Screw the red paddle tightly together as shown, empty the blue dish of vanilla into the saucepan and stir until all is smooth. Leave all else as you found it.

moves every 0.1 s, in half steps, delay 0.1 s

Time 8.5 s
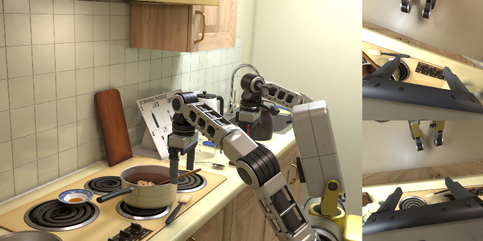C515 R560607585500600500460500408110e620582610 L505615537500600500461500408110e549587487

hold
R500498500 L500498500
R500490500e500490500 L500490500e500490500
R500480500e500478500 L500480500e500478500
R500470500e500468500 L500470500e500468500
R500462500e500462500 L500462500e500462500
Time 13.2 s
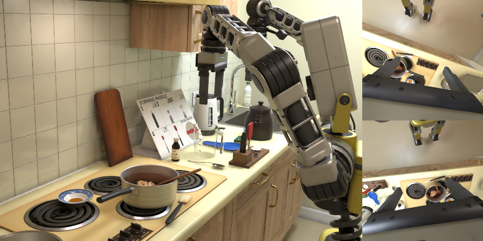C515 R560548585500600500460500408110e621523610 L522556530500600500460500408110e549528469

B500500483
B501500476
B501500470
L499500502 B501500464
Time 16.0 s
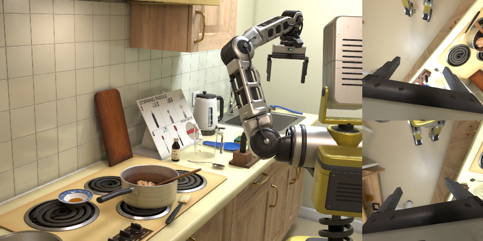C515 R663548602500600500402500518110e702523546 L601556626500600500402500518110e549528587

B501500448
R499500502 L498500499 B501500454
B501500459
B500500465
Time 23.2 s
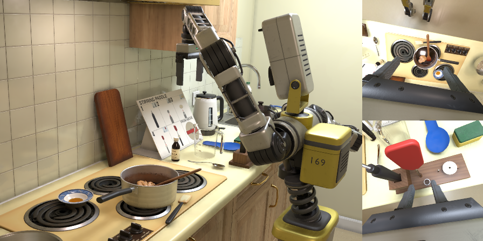C515 R598644724451582530554501584042e682621668 L509556598500600500445500417110e525528533

R500508504
R499504502500502500500
R499502502
hold
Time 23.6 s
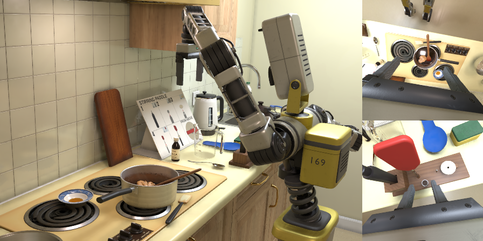C515 R598646725452582532556500583042e682621669 L509556598500600500445500417110e525528533

hold
hold
R499506502
R496516505
R492530510
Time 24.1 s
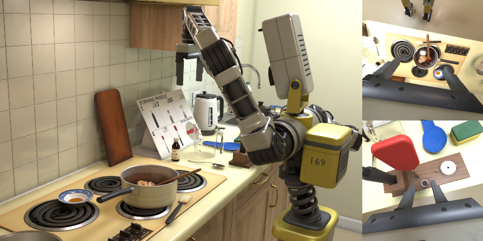C515 R598648725452582532555500583042e682620669 L509556598500600500445500417110e525528533

R490538513e494506504
R489544513e492508503
R489544511e494504504
R492538505e497502503
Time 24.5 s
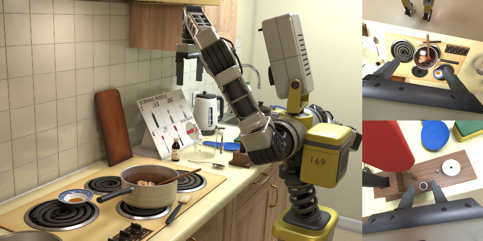C515 R596657728452582532555500583042e681621670 L509556598500600500445500417110e525527533

R495530502
R497522501
R499514502
R500506500
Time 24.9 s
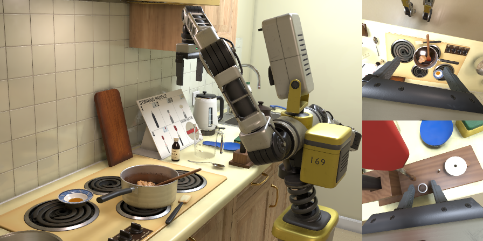C515 R595662728452582532555500583042e681621670 L509556598500600500445500417110e525528533

hold
R500500500500500500471
R500500500
hold
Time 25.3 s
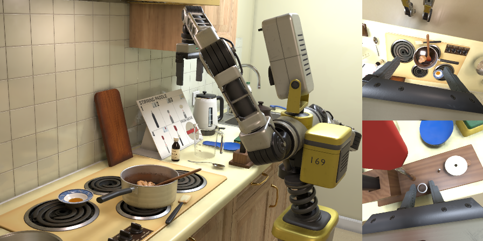C515 R595662728452582532555500583023e681621670 L509556598500600500445500417110e525528533

hold
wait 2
R500492500
R503484499
R507466494
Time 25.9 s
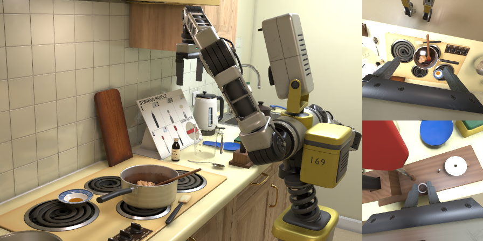C515 R595660728452582532556500583023e681621670 L509556598500600500445500417110e525528533

R511450489e505502491
R511434483e505502493
R504422474500498500500e504496500
R489418463500496500500e497486514
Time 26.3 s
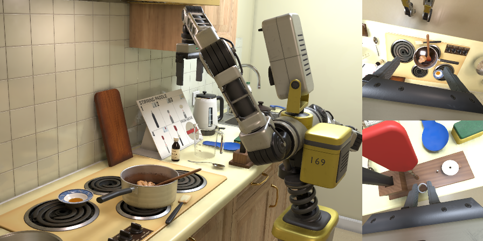C515 R597647724452582532555500583023e682621669 L509556598500600500445500417110e525528533

R474418458500494500500e489480528
R460418454500492500500e481470542
R452420453500492500500e476462551
R455430457500494500500e474458550
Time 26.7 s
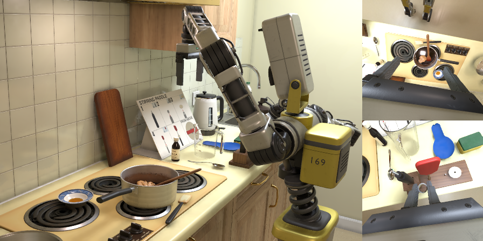C515 R589629715451582530551500586023e678615677 L509556598500600500445500417110e525528533

R461442463500494500500e477460543
R473460475
R486478486
R494490493
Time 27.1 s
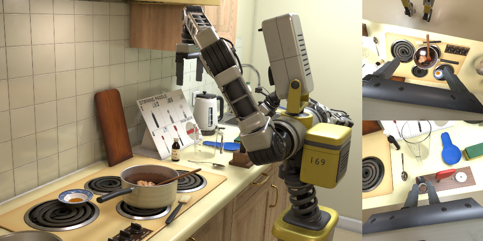C515 R583620709450582528549499587023e675608684 L509556598500600500445500417110e525528533

R495494496499498502500
R496496499
hold
R500498500
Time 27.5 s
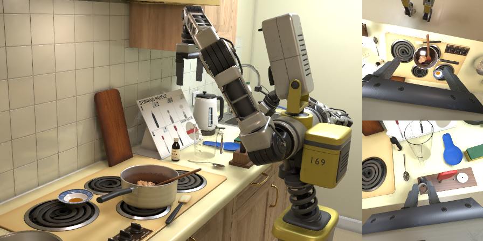C515 R583619708449582528548500588023e674607684 L509556598500600500445500417110e525528533

hold
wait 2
R492502503
R484504509
R473508513
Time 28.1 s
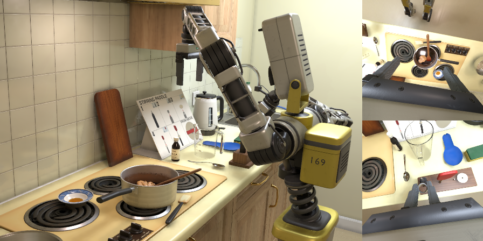C515 R582619709449582528548500588023e674606685 L509556598500600500445500417110e525528533

R469512514
R477520510
R489524506500500500500
R497522503
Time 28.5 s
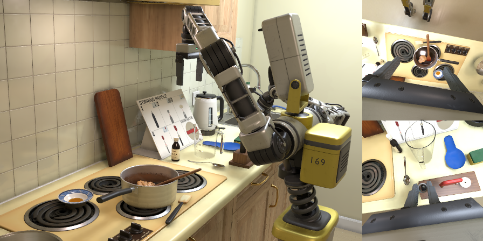C515 R576622711449582528548500588023e672602688 L509556598500600500445500417110e525528533

R499518502
R498512499
R498508499
hold
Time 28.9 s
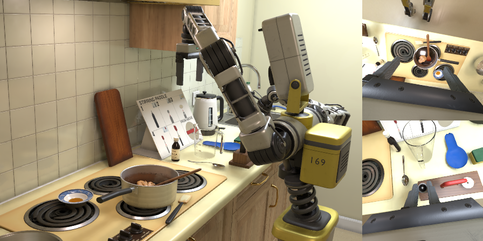C515 R576626711449582528548500588023e672602687 L509556598500600500445500417110e525528533

R500502500
hold
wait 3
R502500501
R501502503
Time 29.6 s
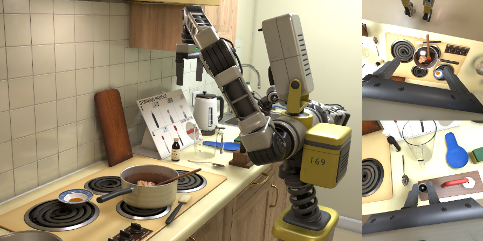C515 R576626711449582528548500588023e672602687 L509556598500600500445500417110e525528533

R499506502
R500510500
R501510498
R500512500
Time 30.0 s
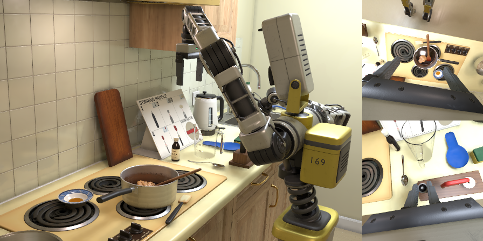C515 R576628712449582528548500588023e673603687 L509556598500600500445500417110e525528533

R500512500
R500512500
R500512500
R500510500
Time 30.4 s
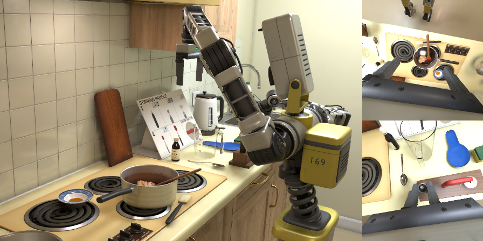C515 R576631712449582527548500588023e673603686 L509556598500600500445500417110e525528533

R500506500
R500508500
R500500500
hold
hold
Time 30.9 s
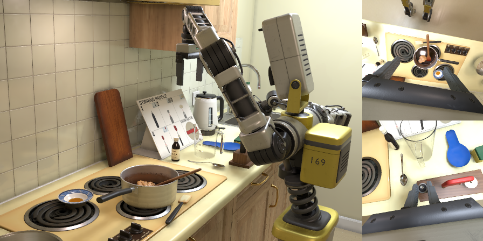C515 R576631711449582528548500588023e673603686 L509556598500600500445500417110e525528533

hold
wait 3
R500500500500500500517
hold
hold
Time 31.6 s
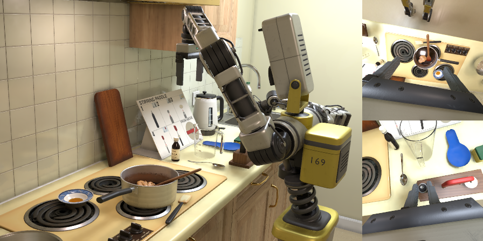C515 R576631712449582528548500588040e673603686 L509556598500600500445500417110e525528533

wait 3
R502498501
R508494497
R516488491
R530478484
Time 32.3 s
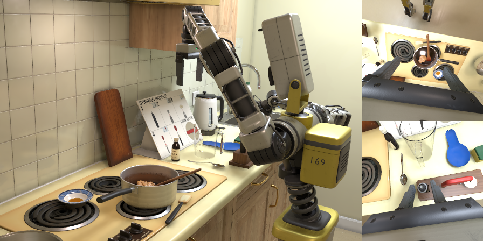C515 R577630711449582528548500588040e674604685 L509556598500600500445500417110e525528533

R543468483499498497529
R554468493495490492500
R558478510489482485500
R561500537484470481500e497502501
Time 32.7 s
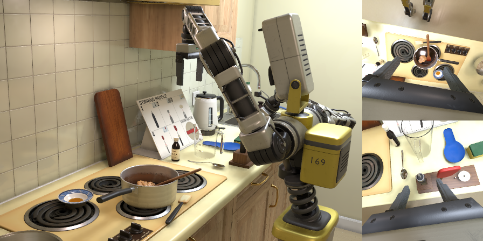C515 R587624709451584523544500590069e677608681 L509556598500600500445500417110e525528533

R560520562480460479500e491492512
R556534578482456485500e486482518
R552542587485458494500e486480518
R546544591492460505500
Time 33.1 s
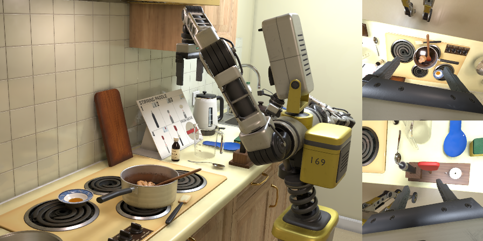C515 R599628723459591499517509598069e675606684 L509556598500600500445500417110e525528533

R538542594499462514500
R529544595507468520500
R518542591513474522500
R505540569513482516500
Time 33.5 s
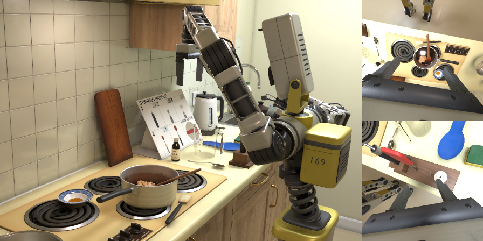C515 R607637742451586486490510599069e670599690 L509556598500600500445500417110e525528533

R495534545513490511500
R492526527510494508500
R495518517507498505500
R496512511
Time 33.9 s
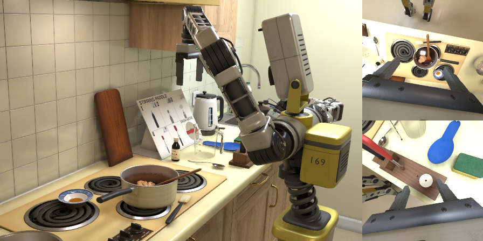C515 R606644751444582488481501598069e666595692 L509556598500600500445500417110e525528533

R498508506502500501500
R499504504
R499502502
hold
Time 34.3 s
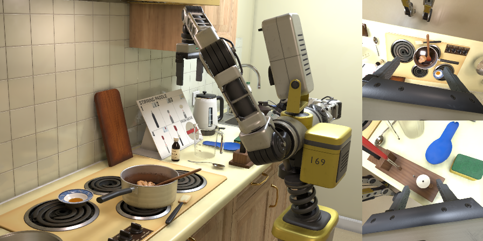C515 R606645753444582489481500598069e666594693 L509556598500600500445500417110e525528533

hold
R496506499
R491516496500498500500
R483528495
R477540493
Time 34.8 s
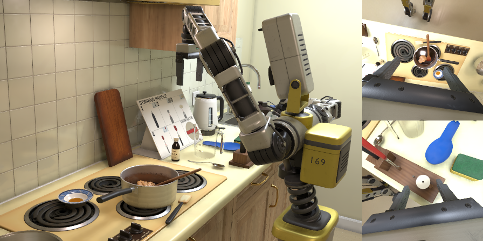C515 R604648752444582489480500598069e665593694 L509556598500600500445500417110e525528533

R479546494
R483546495
R488540498
R494532500
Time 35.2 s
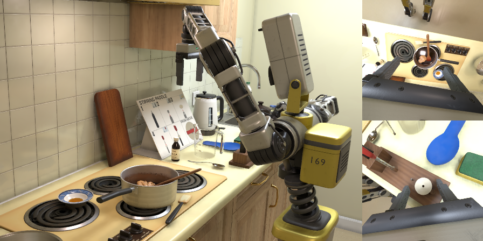C515 R600657751444582488480500598069e661591696 L509556598500600500445500417110e525528533

R497522501e494502504
R500514500e499506502
Re500506500 Le501500503
hold
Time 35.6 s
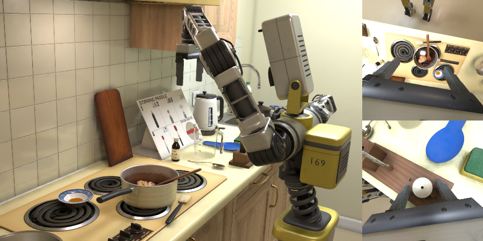C515 R599662751444582489480500598069e660592696 L509556598500600500445500417110e525528534

R500500500
R499500502501500503472
R500500500
R500500500500500500500
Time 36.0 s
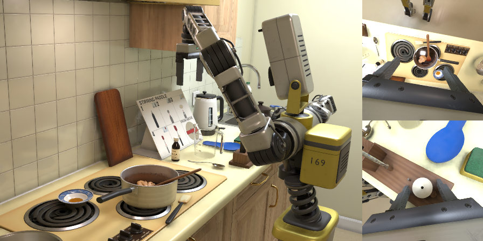C515 R599662751443582489480500598050e660592696 L509556598500600500445500417110e525528533

hold
R500500500
hold
R500500500500500500490
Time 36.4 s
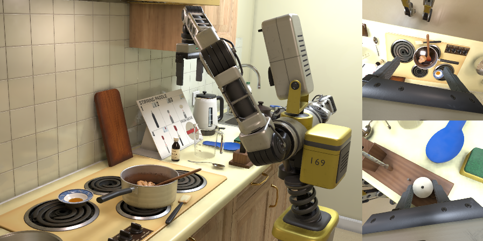C515 R599662751444582489480500598048e660592696 L509556598500600500445500417110e525528533

hold
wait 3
R501494498
R503484499
R508466501
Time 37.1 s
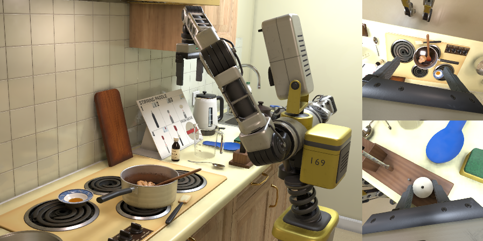C515 R600660751444582489480500598048e661592696 L509556598500600500445500417110e525528533

R513450501
R516436491498506499500
R514428480498512499500e548520470
R509426461500520500500e558526456
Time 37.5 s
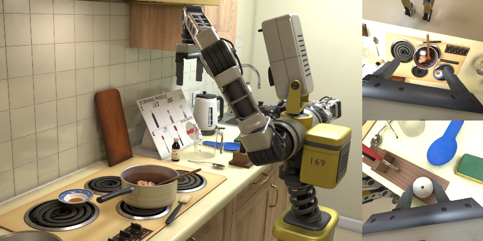C515 R602647749443582491485500599048e668595691 L509556598500600500445500417110e525528533

R502428441500528500500
R492430426500536500500
R487436418500538500500
R480440413497538501500
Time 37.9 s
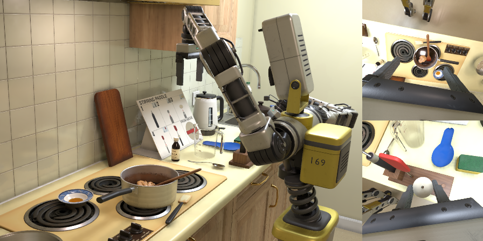C515 R602632734443582507510499600048e681602679 L509556598500600500445500417110e525528533

R474444413497536501500e523516468
R463454413497534501500e514510482
R453462417497534501500e499498502
R447472428497530501500e486486520
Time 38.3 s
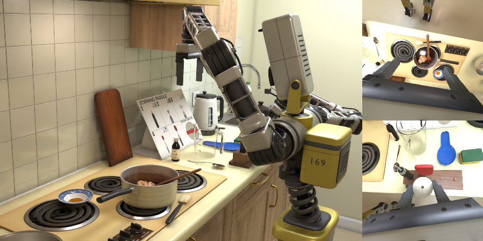C515 R595622716446582521536499593048e684603675 L509556598500600500445500417110e525528533

R447480443500522500500
R463490464500514500500
R479496483497508501500
R488500491
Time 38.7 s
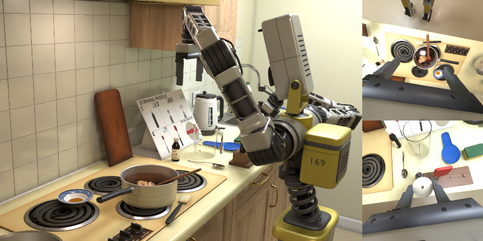C515 R587619708449582527547500588048e681600680 L509556598500600500445500417110e525528533

R493500495
R495500496500502500500
hold
R498500499
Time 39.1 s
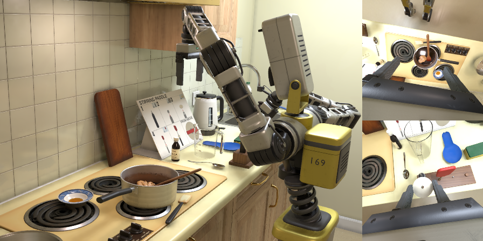C515 R585619707449582528548500588048e680599681 L509556598500600500445500417110e525528533

hold
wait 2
R493500502497500501500
R486502508497500503500
R475506514494500504500
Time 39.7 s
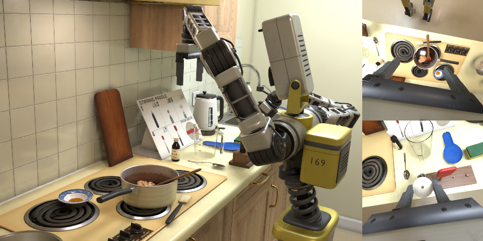C515 R584619707449582526548502588048e679599682 L509556598500600500445500417110e525528533

R467506517492500505500
R471506514492500505500
R479506509
R487504506497500501500
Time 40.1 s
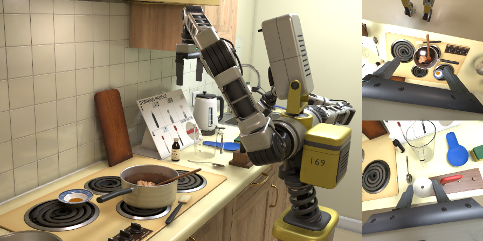C515 R578620710446581522548508588048e676596685 L509556598500600500445500417110e525528533

R492502505497500501500
R494502504
R497502503
R497500501
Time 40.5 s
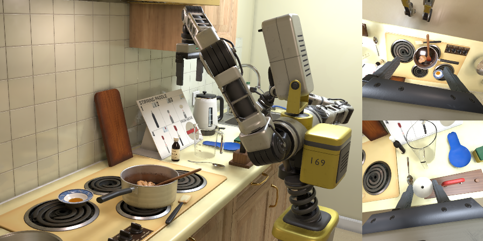C515 R576621711446581521548509587048e675596686 L509556598500600500445500417110e525528533

hold
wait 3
R498500499
R498504499
R500508500
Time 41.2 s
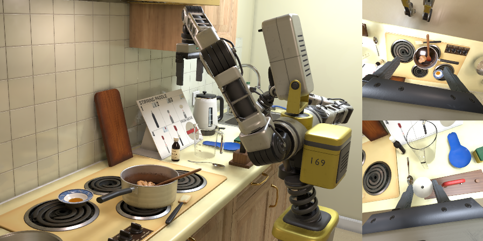C515 R576621711446581521548509587048e674595687 L509556598500600500445500417110e525528533

R500510500
R500510500
R501510498
R501510498
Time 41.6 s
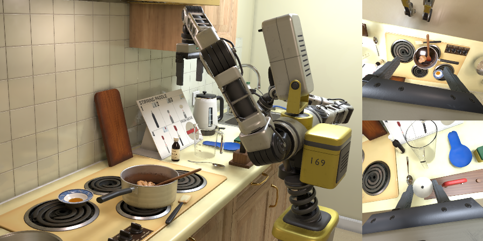C515 R576623711446581521548509587048e675596686 L509556598500600500445500417110e525528533

R500512500499500502500
R500512500
R500512500
R500510500
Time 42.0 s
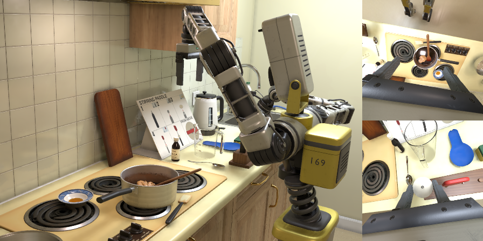C515 R576626711445581521548510587048e676596685 L509556598500600500445500417110e525528533

R500510500
R500512500
R500510500
R500506500
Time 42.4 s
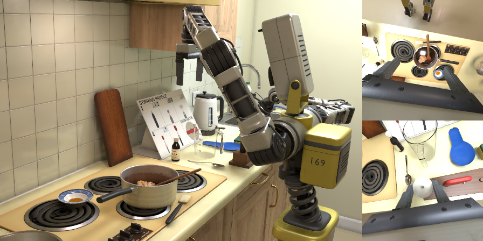C515 R576627711445581521548510587048e676596685 L509556598500600500445500417110e525528533

hold
hold
R500500500
hold
hold
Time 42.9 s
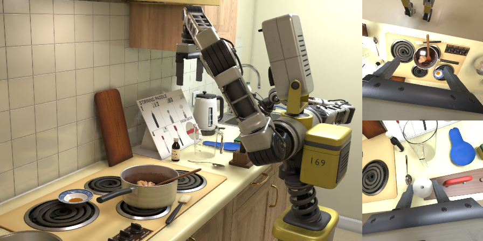C515 R576627711445581521548510587048e676596685 L509556598500600500445500417110e525528533

hold
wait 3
R500500500500500500518
hold
hold
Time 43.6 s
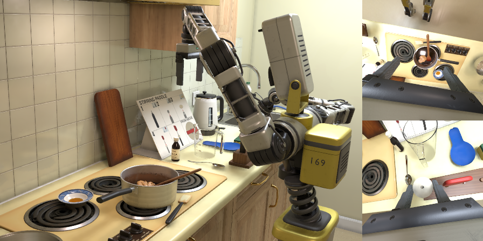C515 R576627711445581521548510587066e676596685 L509556598500600500445500417110e525528533

hold
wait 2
R502500501
R509494499
R517488494
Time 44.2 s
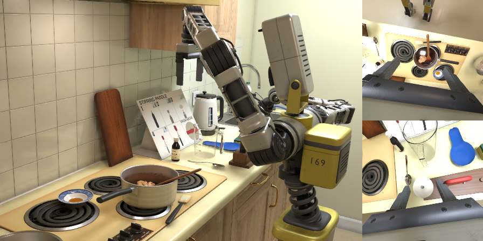C515 R577627711445581521548510587066e676596685 L509556598500600500445500417110e525528533

R531476486
R544464485501496498468
R545458490503484493500
R537462497505470487500
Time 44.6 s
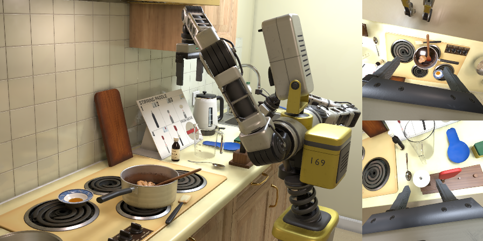C515 R585620708446582519543508590037e681598680 L509556598500600500445500417110e525528533

R522474511508452480500
R508486523513436473500
R500494532515424467500
R497496535516420465500
